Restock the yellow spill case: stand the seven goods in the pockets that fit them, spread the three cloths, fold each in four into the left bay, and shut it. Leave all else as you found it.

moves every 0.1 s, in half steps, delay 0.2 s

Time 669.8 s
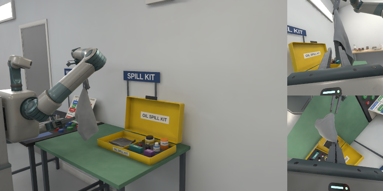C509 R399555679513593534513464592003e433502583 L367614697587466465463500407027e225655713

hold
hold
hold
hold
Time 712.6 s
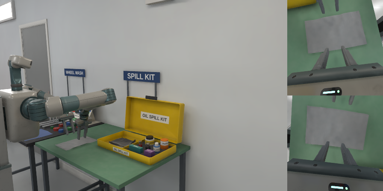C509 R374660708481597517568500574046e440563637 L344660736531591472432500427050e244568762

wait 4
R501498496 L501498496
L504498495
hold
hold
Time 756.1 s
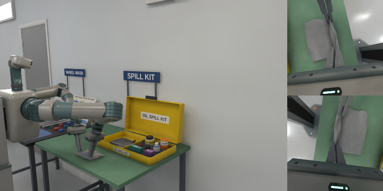C509 R406668635470595505563515576004e458571560 L383668655520590460429485431004e326566743

hold
hold
hold
R497500500
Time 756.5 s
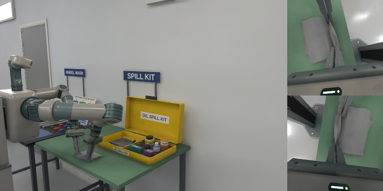C509 R403670632470595504563516576004e458573559 L381670653519589460429484431004e327569742

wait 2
L496498499502498497500
L494498498506496495500
L494498495509494492500e506502495
L492500494513492489500e509504494
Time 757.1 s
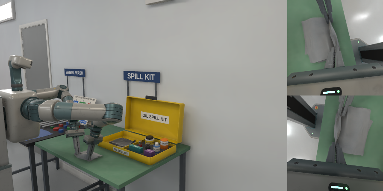C509 R403671632470595504563516576004e458573559 L381670653520590460429485431004e327569742

L492500494515492486500
L492498494515492486500
L492496494516490485500
L492496494515490486500
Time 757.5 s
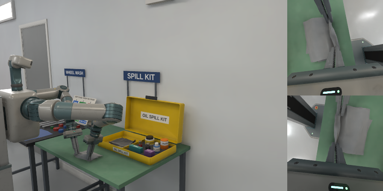C509 R403671632470595504563516576004e458573559 L380671652527591468431494427004e328570741

L492498494516490485500
L494496495516490485500
L493496492516490485500
L494496495515490486500
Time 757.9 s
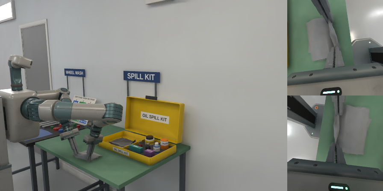C509 R403671632470595504563516576004e458573559 L379670651536590477436506424004e329575740

L492496494517490487500e530522473
L494496495514492488500e527514477
L494496495512494491500e523512479
L495496496508496493500e513510489
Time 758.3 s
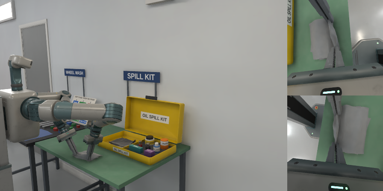C509 R403671632470595504563516576004e458573559 L378670650544589487441518421004e333581737

hold
L497498500501498498500
hold
hold
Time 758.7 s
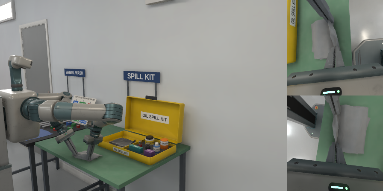C509 R403671632470595504563516576004e458573559 L378670650548588492443523421004e336582734

R498498499500500500514 L497500500500500500514
hold
hold
hold
hold
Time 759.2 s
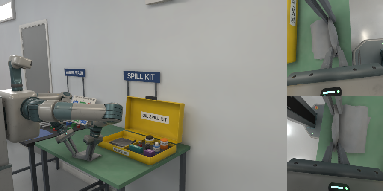C509 R403671632470595504563516576018e458573559 L378670650548588492444523421018e336583734

hold
R498492499 L493490500
R501482498 L489482502500500503500
R507464498502502497500 L482468504500502507500
R512450501505502496500 L481458509501502513500
R521450513506500495500 L488458523500502520500
R527460525506498495504e501474498 L501468536500500527503e488406509
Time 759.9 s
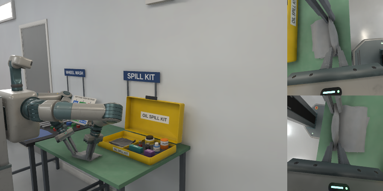C509 R404668632470595505563516576018e457572558 L377668650546588492443523421018e336580735

R532480541506494495500 L519484551498500533500
R535496553506494495500 L534498562497498538500
R538506560508492493500 L542504568496496539500
R538510560508492493503 L545506568496496539503
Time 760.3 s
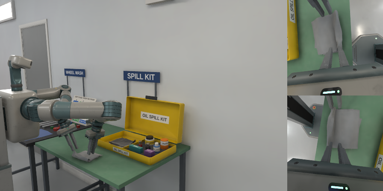C509 R408662635473596508563511577022e457568556 L377662655534594492440515421021e334567736

R532508554508494493500 L541506560497496535500
R527508545506494495500 L533504549497496530500
R518506533 L524502535499498522500
R512502524 L513500522499498514500
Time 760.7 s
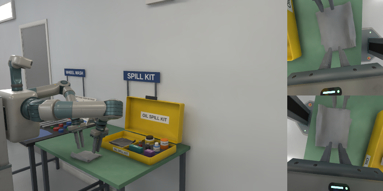C509 R415663645475596511559506580025e458568563 L384664666512599491440500420024e334559736

R505500514502498497500 L506500512
R501498506
R499498502501500498500
L497498500500500500500
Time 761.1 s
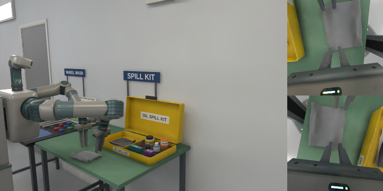C509 R418664649477597512558504581025e458569566 L388664671502599490441493419024e335560735

hold
hold
hold
hold
R497502500 L497504500
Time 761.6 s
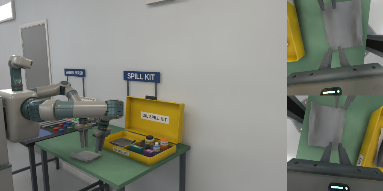C509 R418664650477597512558503581025e458569566 L388664671502599490441493419024e335560735

R497510500499498502500 L494512501502500501500
R499522504 L492524501504498501500
R500530507496496502500e500510530 L490534500506498502500e519516484
R498530506496496502500 L490536500506496502500
R499526504 L491530498
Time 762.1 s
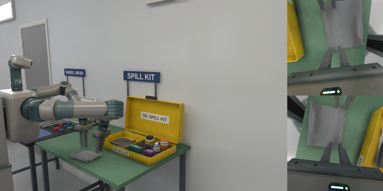C509 R418666650476596512557504582025e459570567 L388666671501600491441493419024e336561734

R497520500 L493522500
R497516500 L496516499502500501500
R497512500 L496512499
R497510500500500500500 L497510500
